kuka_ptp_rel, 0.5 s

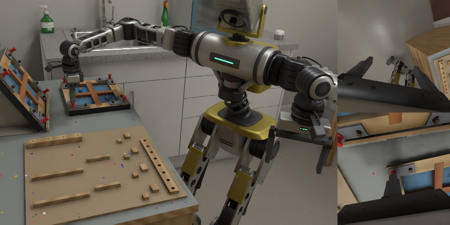R joints 100 90 -109 90 -90 80 26, 359 -538 69, 2 -1 -100, -44 -90 0, 0. L joints 97 85 -79 120 -80 105 -119, 328 372 202, 0 0 -100, 42 -91 0, 110. Torso joints 369. Base. Camera 1069 596 671, -68 -58 -45, -67 74 6

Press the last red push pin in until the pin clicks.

R: PTP_REL {A1 5.74, A2 6.34, A3 9.86, A4 1.67, A5 -1.58, A6 15.36, A7 -9.83}
R: GRIP(33.3)
L: PTP_REL {A1 -0.09, A2 0.69, A3 -0.06, A4 0.21, A5 -0.05, A6 -0.31, A7 -0.50}
